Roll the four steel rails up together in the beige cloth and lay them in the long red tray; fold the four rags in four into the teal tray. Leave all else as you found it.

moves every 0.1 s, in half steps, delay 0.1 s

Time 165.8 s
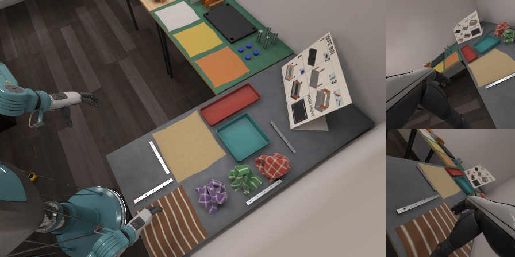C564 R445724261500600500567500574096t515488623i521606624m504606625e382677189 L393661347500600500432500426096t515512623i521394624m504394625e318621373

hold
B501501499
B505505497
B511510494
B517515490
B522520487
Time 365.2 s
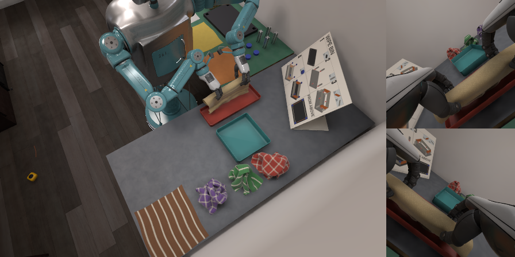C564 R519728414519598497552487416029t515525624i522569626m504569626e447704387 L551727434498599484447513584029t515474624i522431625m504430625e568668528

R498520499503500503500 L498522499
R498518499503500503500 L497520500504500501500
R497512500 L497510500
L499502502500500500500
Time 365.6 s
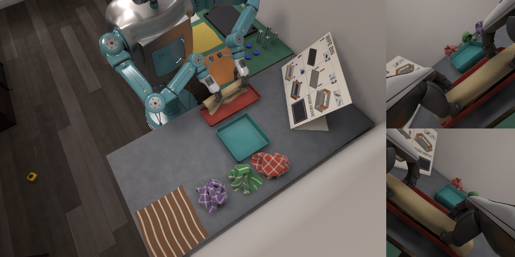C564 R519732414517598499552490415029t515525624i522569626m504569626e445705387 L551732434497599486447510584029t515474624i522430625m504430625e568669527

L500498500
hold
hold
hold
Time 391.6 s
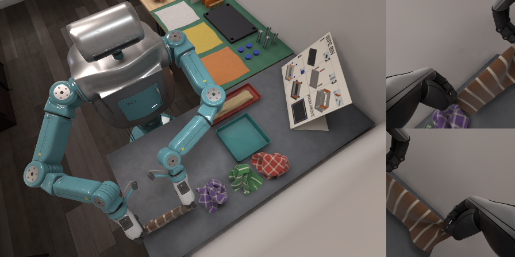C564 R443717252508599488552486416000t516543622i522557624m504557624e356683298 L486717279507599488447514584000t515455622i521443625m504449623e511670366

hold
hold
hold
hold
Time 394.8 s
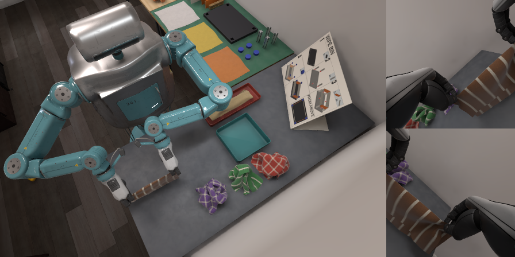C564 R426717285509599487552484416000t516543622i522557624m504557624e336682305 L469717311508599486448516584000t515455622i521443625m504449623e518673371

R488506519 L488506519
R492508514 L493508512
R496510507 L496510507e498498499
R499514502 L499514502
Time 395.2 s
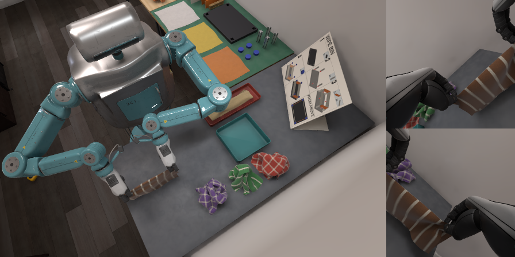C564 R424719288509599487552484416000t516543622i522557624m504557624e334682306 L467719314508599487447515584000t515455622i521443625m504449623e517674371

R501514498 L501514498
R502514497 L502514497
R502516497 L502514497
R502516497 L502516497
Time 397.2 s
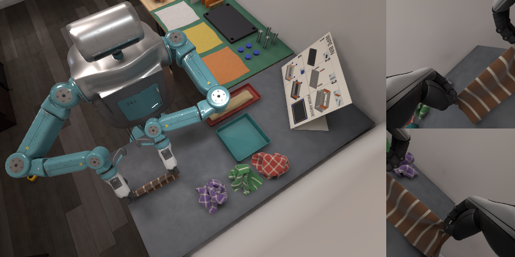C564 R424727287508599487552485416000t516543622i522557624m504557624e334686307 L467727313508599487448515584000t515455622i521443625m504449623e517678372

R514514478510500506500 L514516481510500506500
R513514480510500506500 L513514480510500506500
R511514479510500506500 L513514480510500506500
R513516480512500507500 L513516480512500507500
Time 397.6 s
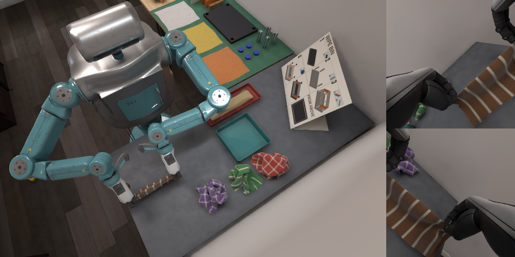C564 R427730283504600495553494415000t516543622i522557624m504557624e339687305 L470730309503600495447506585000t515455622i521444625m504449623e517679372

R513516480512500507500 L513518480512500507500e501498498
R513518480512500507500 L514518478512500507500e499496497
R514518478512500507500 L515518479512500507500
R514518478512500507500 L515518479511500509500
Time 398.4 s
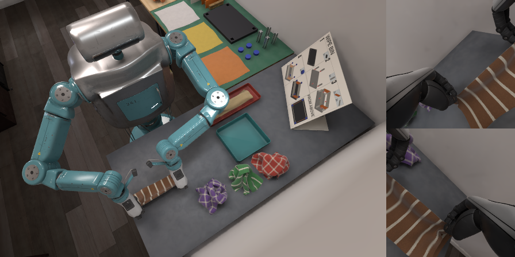C564 R432738274492599513552516416000t516543622i522557624m504557624e351689301 L475738301492599513448484584000t515455622i521444625m504449623e514680371

R511524483512500507500 L511524483512500507500
R510524485512500507500 L512524484512500507500
R511524483512500507500 L512524484512500507500
R510522485510500506500 L510524485509500508500
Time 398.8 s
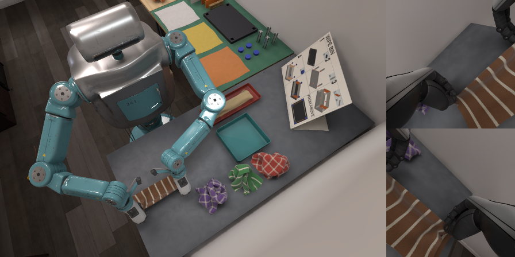C564 R434744271486596522551526418000t516543622i522557624m504557624e358690300 L477744298486596523449474582000t515455622i521444625m504449623e510682369

R506514490507500504500 L505514492506500506500
L501504498502500501500
hold
hold
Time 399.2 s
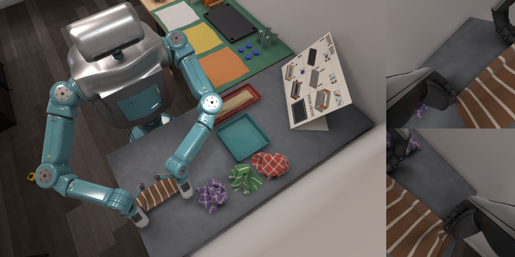C564 R435746270484595527550531419000t516543622i522557624m504557623e361690299 L478746297483595526450469581000t515455622i521444625m504449623e509683368

R503482495493500496500 L506482494495500497500
R506464490488500493500 L509464489490500494500
R506456487486500492500 L508456486486500492500
R506458487488500493500 L507458488486500492500
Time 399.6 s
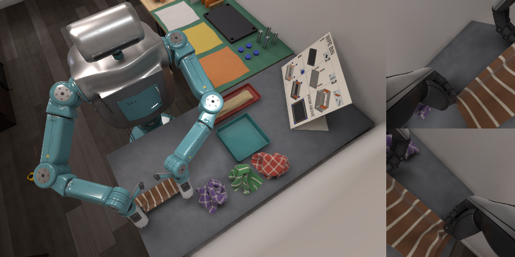C564 R436742268486597522551526418000t516543622i522557624m504557623e360689299 L479742295486596523449473582000t515455622i521444625m504449623e510681368

R506460490488500493500 L505460492486500492500e512474500
R503460495486500492500 L503460495486500492500
R500460500486500492500 L500460500486500492500
R498464503486500492500 L498464503486500492500
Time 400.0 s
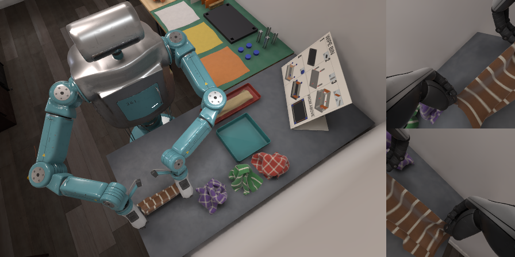C564 R437732266493599512553514416000t516543622i522557624m504557623e356686299 L480732293493599511448487584000t515455622i521444625m504449623e513676369

R497466505486500492500 L497466505486500492500
R495468508486500492500 L495468508489500491500
R490476513488500493500 L492476514488500493500
R486484519490500494500 L488484519490500494500
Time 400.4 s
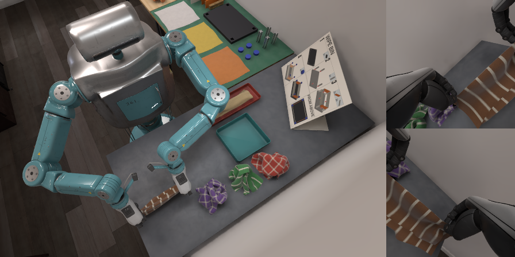C564 R437725267499600501553502415000t516543622i522557624m504557623e351685300 L479725294499600501447498585000t515455622i521444625m504449623e516673370

R484492525492500495500 L484492525492500495500
R481498531493500496500 L481496531494500494500
R480500532493500496500t501508497e469494509 L480500532493500496500e505498503
R481500531493500496500 L481500531493500496500
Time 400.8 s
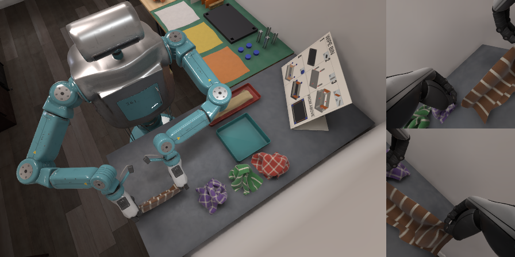C564 R433724273503600495553494415000t516543622i522557624m504557623e344684302 L476724299503600495447506585000t515454622i520446624m504448623e518673371

R488500519 L488500519t500506503i501499501m500498502
Lt500503503i501501501m500501502
R500500500 Li500502501
Li500504501
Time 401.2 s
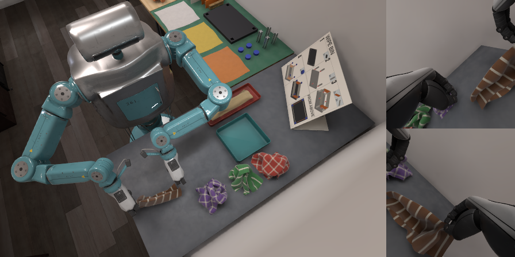C564 R431724276505600492553491416000t516543622i522557624m504557623e342684303 L474724303505600492447509585000t515457624i521445625m504448625e518673371

Rm500498500 Lt501497499i500503499
Lt501490496i499507497m500503498
Lt501489496i499508496m500504498
Lt501493498i500503498m500503499
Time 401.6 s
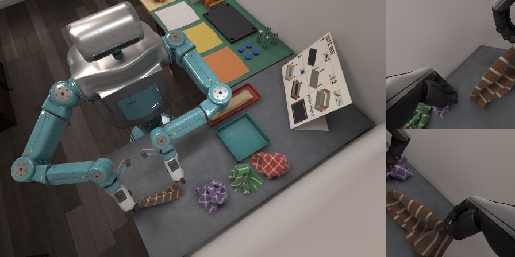C564 R431724276505600492553491416000t516543622i522557624m504556624e342684303 L474724303505600493447509585000t514457624i521449626m504449625e518673371

Lt501497499i500500499m500501500
Lt501497499i501498499
Lt501497499i500498500
hold
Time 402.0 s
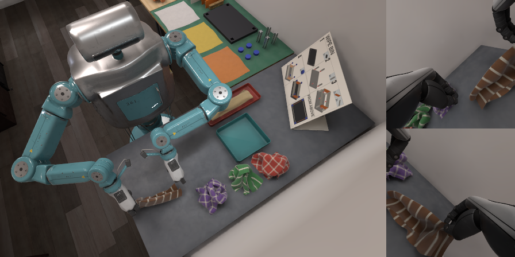C564 R431724276505600492553491416000t516543622i522557624m504556624e342684303 L474724303505600493447509585000t514458625i521449626m504450625e518673371

Lt501496499i500502499
hold
hold
hold
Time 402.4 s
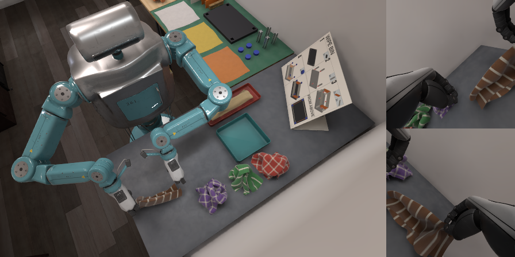C564 R431724276505600492553491416000t516543622i522557624m504556624e342684303 L474724303505600493447509585000t514457624i522447626m504450625e518673371

hold
hold
hold
hold
Lt501496499i499503499
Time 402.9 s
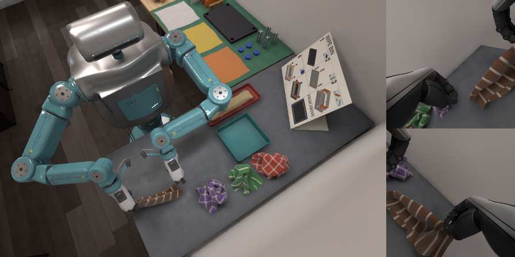C564 R431724276505600492553491416000t516543622i522557624m504556624e342684303 L474724303505600493447509585000t515457624i522447626m504450625e518673371

hold
hold
hold
Li500503499
hold
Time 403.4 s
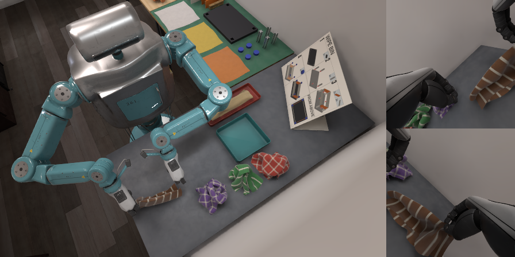C564 R431724276505600492553491416000t516543622i522557624m504556624e342684303 L474724303505600493447509585000t515456624i521447626m504450625e518673371

hold
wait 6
L498512492501500503500
L497524482501500506500t500498499i500502499m501500500
L497528475503500507500t500505500i500496500m500495500
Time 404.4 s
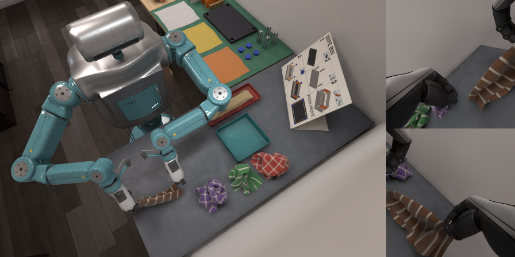C564 R431724276505600492553491416000t516543622i522557624m504556624e342684303 L474725301503600493447508584000t515456624i522447626m504450625e517674371

L497526475503500507500t500504500i500499500m500497500
L496526476503500507500t501509500i500494500m500492500
L498528477503500507500t501504500i499499500m500497500
L497528479503500507500t500507500i499494500m500493500
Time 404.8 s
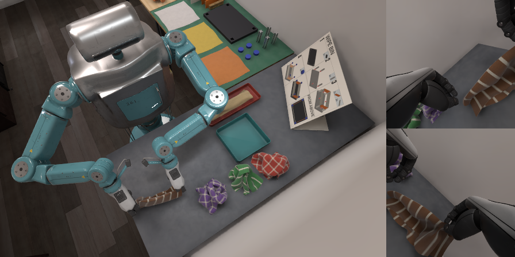C564 R431724276505600492553491416000t516543622i522557624m504556624e342684303 L473731296499600496447503585004t515462624i522443625m504444625e514677370

L497528482t500511500i500490500m500490500
L497530489t500515500i500485500m500485500
L497534493t500515500i500485500m500486500
L498534496e494512499
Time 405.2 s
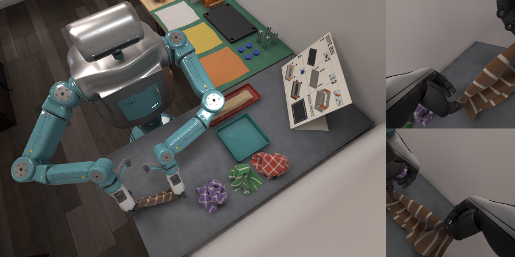C564 R431724276505600492553491416000t516543622i522557624m504556624e342684303 L472739293496600497447500585033t515477624i521429626m504429625e511682369

L498534496e494510499
L498532496502502501500i500499500
L498530496m500499500
L498520499500500500500
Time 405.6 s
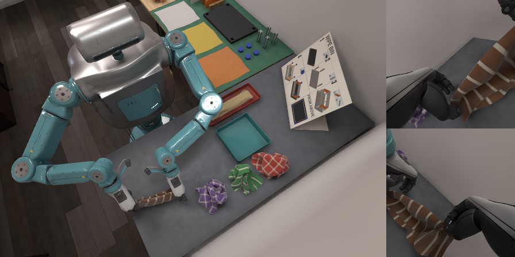C564 R431724276505600492553491416000t516543622i522557624m504556624e342684302 L472745292496600498447500585042t515482624i521425626m504425625e509684369

hold
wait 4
Lt500498500i500503500m500502500
Lt501497500m500501500
Lt501490499i500507499m500503500
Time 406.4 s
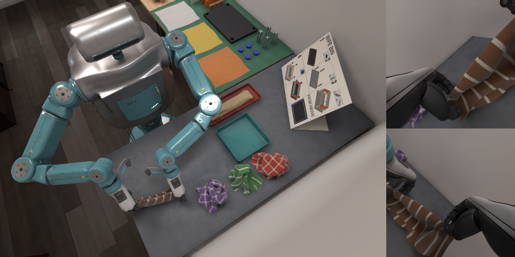C564 R431724276505600492553491416000t516543622i522557624m504556624e342684302 L472747292496600498447500585041t515481624i521426626m504425625e509685369

Lt500499500i500501500m500501500
Lt500493499i500505499m500503500
Lt500501500i500501500m500501500
Lt500499500
Lt500492498i500506499m500503499
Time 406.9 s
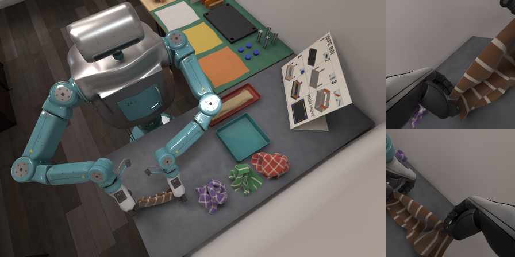C564 R431724276505600492553491416000t516543622i522557624m504556624e342684302 L472747292496600498447500585031t515476624i521431625m504428625e509685369

Lt500502500i500499500m500500501
Lt500495500i500503500m500502500
Lt500503502i500499501
Lt500502501i500499501m500501500
Lt500495499i500504499m500504499
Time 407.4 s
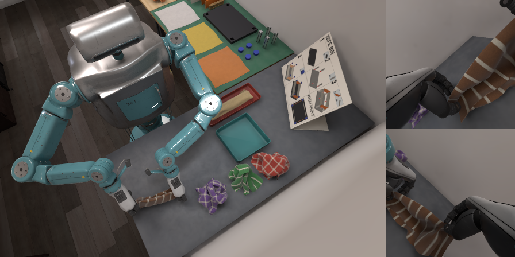C564 R431724276505600492553491416000t516543622i522557624m504556624e342684302 L472747292496600498447500585027t515474624i521433625m504430625e509685369

Lt500499500i500501500m500501500
Lt500498500i500502500
L500498500t501492498i500505499m500502500
Lt500498500i500502500m500504500
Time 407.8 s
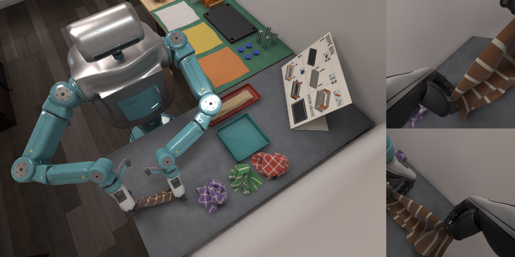C564 R431724276505600492553491416000t516543622i522557624m504556624e342684302 L472746292496600498447500585022t515470624i521436625m504432625e509685369

hold
Lt499501500i500500501m500501500
Lt500490497i500507498m500502499
Lt501487496i500509497m500503499
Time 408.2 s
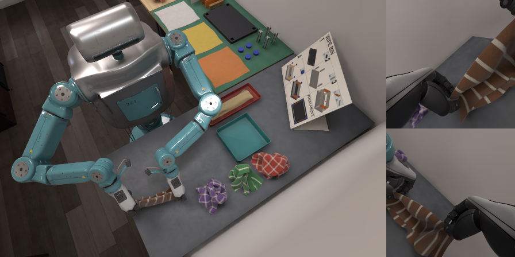C564 R431724276505600492553491416000t516543622i522557624m504556624e342684302 L472746292496600498447500585015t515467623i521439625m504435625e509685369

Lt500503501i500500501m500500501
Lt499505503i500497502m500503501
Lt500505502i500497501m500500501
Lt501490497i500508497m500504498
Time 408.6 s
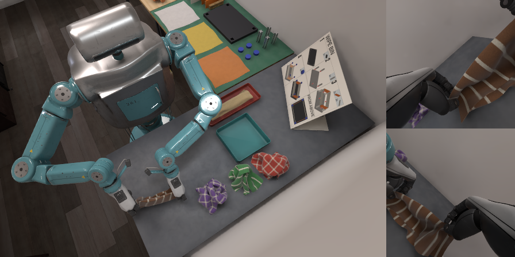C564 R431724276505600492553491416000t516543622i522557624m504556624e342684302 L472746292496600498447500585013t515466624i521440625m504438625e509685369

Lt500500501i500499500m500502500
Lt500502501i500499501
Lt499503502i500499502m500503501
Lt500498500i500501500m500501500
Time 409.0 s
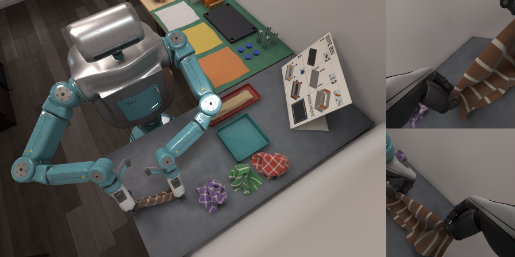C564 R431724276505600492553491416000t516543622i522557624m504556624e342684302 L472746292496600498447500585010t515465624i521441625m504440625e509685369

Lt501487496i499509497m500504498
Lt502478492i499514494m500507497
Lt503477490i499515494m500508497
hold
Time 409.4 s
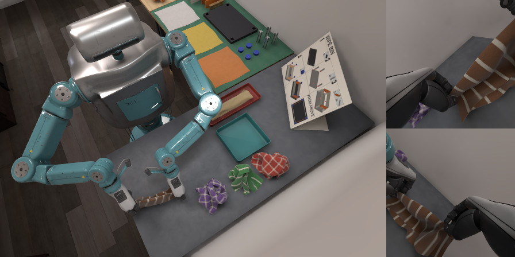C564 R431724276505600492553491416000t516543622i522557624m504556624e342684302 L472746292496600498447500585000t516458623i521445624m504445623e509685369

hold
Li499514494
Lt503480491m501505498
Li500515494
hold
Lt503479491
hold
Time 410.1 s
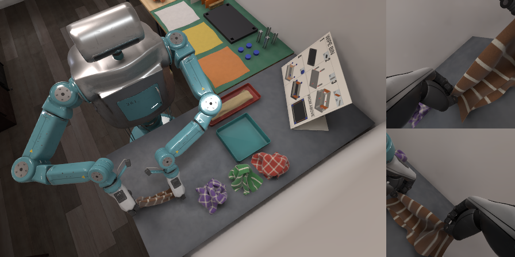C564 R431724276505600492553491416000t516543622i522557624m504556624e342684302 L472746292496600498447500585000t516458623i522446625m505446624e509685369

Lm500505498
L500498500i497515493
R501498498 L502488504t502479490
R503494499 L503474507m500506497
R506492499 L505466508i499516493
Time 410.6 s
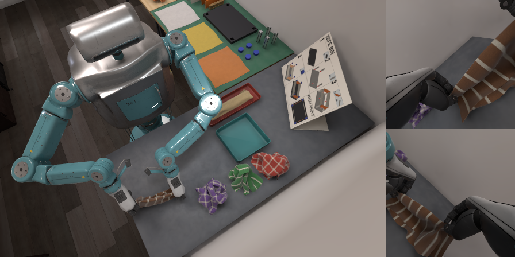C564 R431724276505600492553491416000t516543622i522557624m504556624e342684302 L472745292496600498447500585000t516457623i521445625m504446624e509684369

R506492499 L505462508t503479490
R507492500503500499500 L507460511
R509490501506500499500 L508456514499500502500
R511488502507500500500 L509452515e524472508
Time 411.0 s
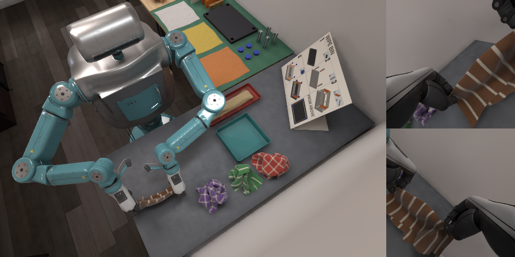C564 R432722276505600494553492415000t516543622i522557624m504556624e344684302 L473736295496600497447500585000t515457623i519445625m504446624e514680370

R511488502506500501500 L510450518e524468508
R512488500506500501500 L510448518e521470508
R513490501507500500500 L510448518e520474510
R513488501507500500500 L510448518499500502500e520474510
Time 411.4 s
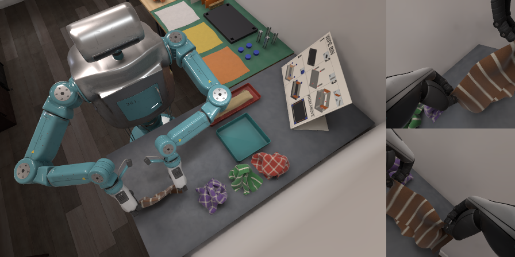C564 R435719276504600499553497415000t516543622i522557624m504556624e347683300 L475725298495600496447500585000t515457623i519445625m504446624e519674372

R511488502507500500500 L510450518
L505466510
L502488504
R500500500
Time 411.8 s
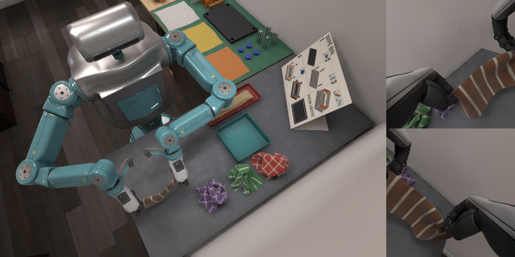C564 R437717277505600503553500415000t516543622i522557624m504556624e349683299 L477717301494600496447501585000t515457623i519445625m504446624e521670374

hold
hold
hold
hold
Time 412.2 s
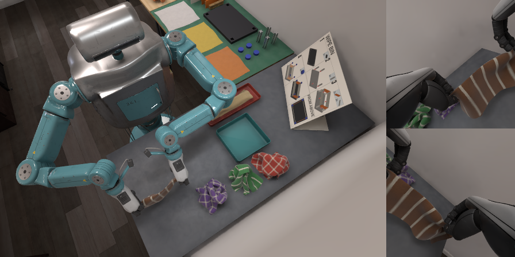C564 R437717277505600503553500415000t516543622i522557624m504556624e349683299 L477717301494600496447500585000t515457623i519445625m504446624e521670374

hold
hold
hold
hold
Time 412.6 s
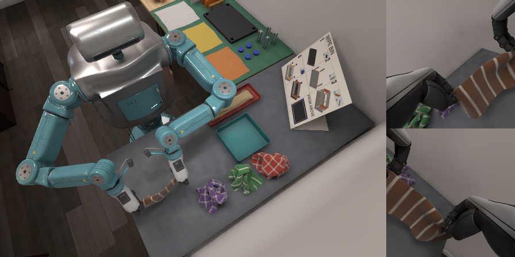C564 R437717277505600503553500415000t516543622i522557624m504556624e349683299 L477717301494600496447500585000t515457623i519445625m504446624e521670374

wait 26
R498508496499500502500 L499508497501500498500
R495516492498500503500 L500516496503500495500
R495520490497500505500 L499522494504500493500
R495520490497500505500 L500522496504500493500
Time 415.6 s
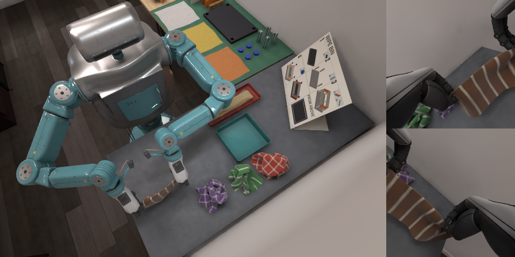C564 R436720275502600501553500415000t516543622i522557624m504556624e349683300 L477720301497600498447500585000t515457623i519445625m504446624e520671372

R495520492498500503500 L501522494503500495500
R496520491498500503500 L501520494
R498520492 L501520494501500498500
R501520494 L503522492
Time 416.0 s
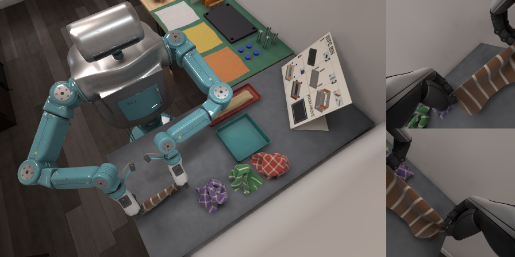C564 R435724273500600500553500415000t516543622i522557624m504556624e349685300 L477724299500600500447500585000t515457623i519445625m504446624e518673371

R503522492 L503522492502500501500
R505522489502500501500 L505522492
R507522485503500502500 L507522488503500502500
R510522485505500503500 L508522484505500503500
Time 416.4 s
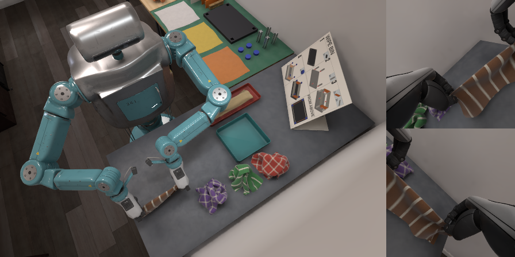C564 R436729271499600501553501415000t516543622i522557624m504556624e351686300 L478729297499600502447498585000t515457623i519445625m504446624e517676371

R509522482507500504500 L510522480507500504500
R510522480507500504500 L510522480507500504500
R513522480507500504500 L512522481506500506500
R512522481507500504500 L512522481506500506500
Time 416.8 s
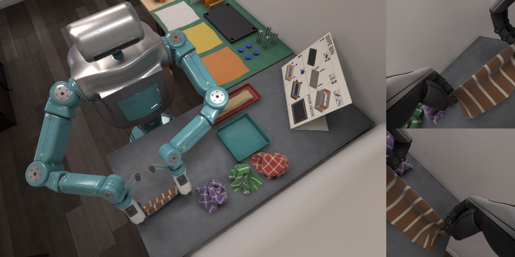C564 R438733268496600506553507415000t516543622i522557624m504556624e354688300 L480733294496600506447493585000t515457623i519445625m504446624e514677370

R511524483507500504500 L512524481507500504500e485502490
R509526482508500505500 L511524483507500504500
R509526482508500505500 L511524483508500505500
R510526485508500505500 L510526485508500505500
